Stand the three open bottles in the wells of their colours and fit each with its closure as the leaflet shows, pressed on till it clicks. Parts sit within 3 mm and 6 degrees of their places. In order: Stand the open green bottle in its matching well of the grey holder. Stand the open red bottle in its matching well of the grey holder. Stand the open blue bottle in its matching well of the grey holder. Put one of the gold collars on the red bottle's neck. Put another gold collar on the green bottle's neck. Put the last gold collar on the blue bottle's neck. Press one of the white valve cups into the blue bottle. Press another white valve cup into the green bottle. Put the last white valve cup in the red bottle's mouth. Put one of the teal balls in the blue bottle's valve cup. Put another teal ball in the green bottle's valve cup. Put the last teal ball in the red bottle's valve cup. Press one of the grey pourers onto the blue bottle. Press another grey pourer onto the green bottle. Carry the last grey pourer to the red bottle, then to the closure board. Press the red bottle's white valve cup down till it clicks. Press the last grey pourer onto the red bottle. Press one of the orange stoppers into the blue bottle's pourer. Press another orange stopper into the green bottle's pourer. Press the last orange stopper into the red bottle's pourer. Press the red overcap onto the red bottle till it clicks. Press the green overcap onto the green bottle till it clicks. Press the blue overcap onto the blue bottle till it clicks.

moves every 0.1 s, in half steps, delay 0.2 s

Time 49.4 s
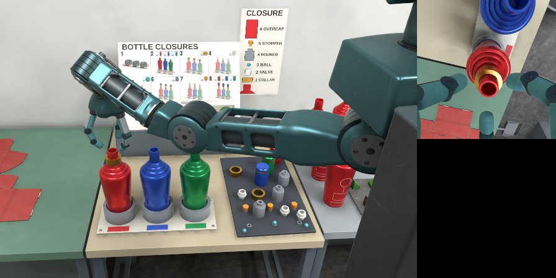C533 R445644472499600501481500402052t500466652i530517652m470517652e500609429

R580516562500504500500
R582524556501506498500
R582532552501506498500
R581540547500506500500
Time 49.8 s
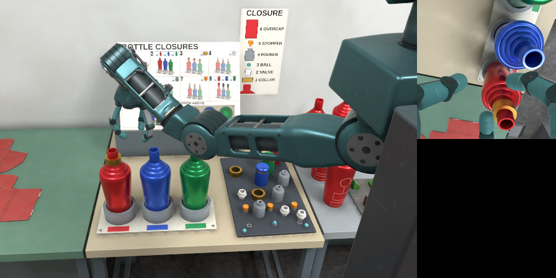C533 R461646485499600500477500403052t500466652i530517652m470517652e508620437

R580544545500508500500
R580546543500508500500
R581546541501506498500
R581546541501506498500
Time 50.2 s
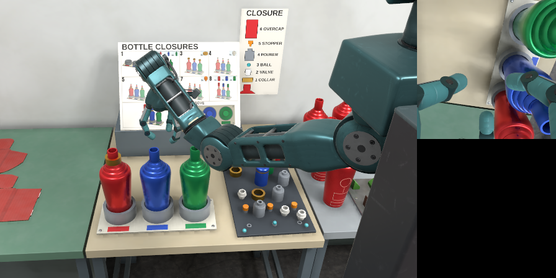C533 R479655495499600500472500404052t500466652i530517652m470517652e520632442

R579546540500508500500
R580548538500508500500
R580548538500506500500
R579548540500506500500
